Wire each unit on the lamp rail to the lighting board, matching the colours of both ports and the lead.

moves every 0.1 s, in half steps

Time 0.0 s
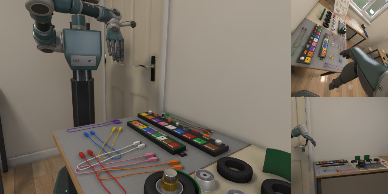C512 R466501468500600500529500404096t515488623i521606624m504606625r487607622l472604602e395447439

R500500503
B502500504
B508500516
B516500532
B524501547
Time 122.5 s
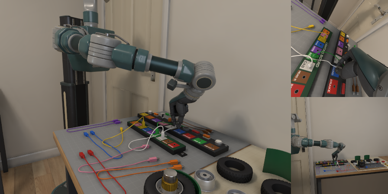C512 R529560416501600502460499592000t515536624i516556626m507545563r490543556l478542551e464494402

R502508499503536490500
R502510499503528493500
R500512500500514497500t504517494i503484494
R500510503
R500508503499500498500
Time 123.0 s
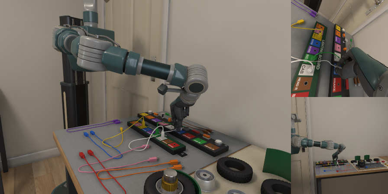C512 R529562416506600502476499597000t516537624i517556626m507545563r490543556l478542551e458496397

hold
hold
hold
Rt501513496i501487495
Rt500504499i500496499
Rt500499500i500501500
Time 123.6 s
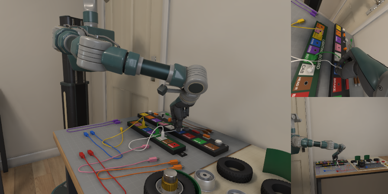C512 R529563415506600502476499597000t516536624i516556626m507545563r490543556l478542551e458497397

Ri501502500
Rt501499500i501502500
R498500504t501498500i500503500
Rt500496500i499507500m500500502r500499501l500499501
Rt499496500r500499502l500500503
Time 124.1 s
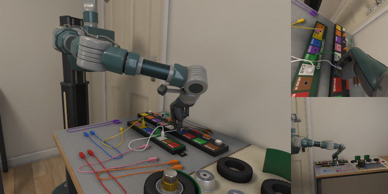C512 R529563416506600502476499597003t516533625i517558626m507545563r490543556l478542551e457497397

Ri498506500m500499507r500498506l500499504
Rm500497506r500499504l501498506
Rm500499506l501498504
R500496503m500500505r500500502l500500502
R500494503i499500499l500500502
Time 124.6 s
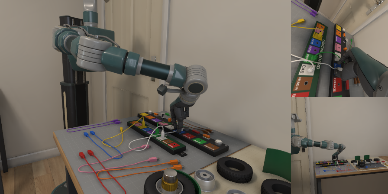C512 R529563416506600502476499597009t515530625i515565626m507543572r490541562l478540558e457496397

R500494503i500498500r500500502
Rt500502500r500500502
Ri500498500r500500502l501499501
Rr500500502
Ri500499500
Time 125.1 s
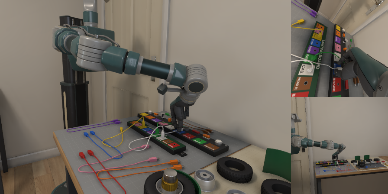C512 R529562416506600502476499597007t515531625i515563625m507543574r490541565l479539560e457496397

hold
R498498504
R499498506
hold
hold
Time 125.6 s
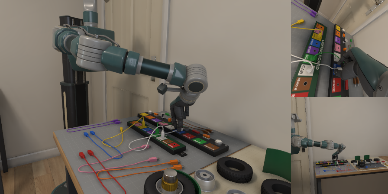C512 R529562416506600502476500597007t515531625i515563626m507543574r490541566l479539560e457496397

hold
R500492503
R500486503t499500499
R497482502502498496500
R496482501503494490500
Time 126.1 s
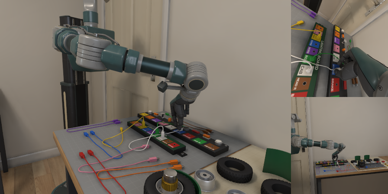C512 R529560416507600503475499597006t515531624i515563626m507543574r490541566l479539560e457495396

R493484497503490480500e479490481
R492488496508484473500e467496477
R491492494510482469500e465510478
R491498494511482470500
R490500492513480469500
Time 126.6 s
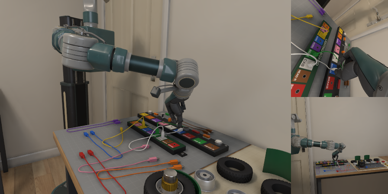C512 R528557414529595512462500593007t515531624i515563626m507543574r490541566l479539560e448496390

R490502492513480469500
R490502490514482471500
R491504491516482471500
R493504493516480471500
R493504493516480471500
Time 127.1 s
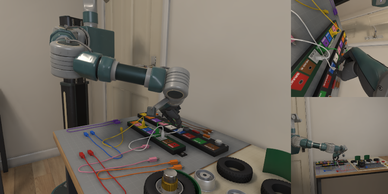C512 R527558412550580532446500584007t515531624i515563626m507543574r490541566l479539560e441502388

R493504493518482473500
R495504493519482475500
R498502497515484480500
R498502501511490485500
R500500503507494493500
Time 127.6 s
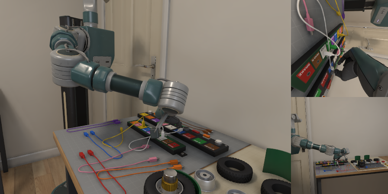C512 R526558411559562551434500576007t515531624i515563626m507543574r490541566l479539560e440507390

hold
hold
hold
R501498502500496500500
R504498502500492500500
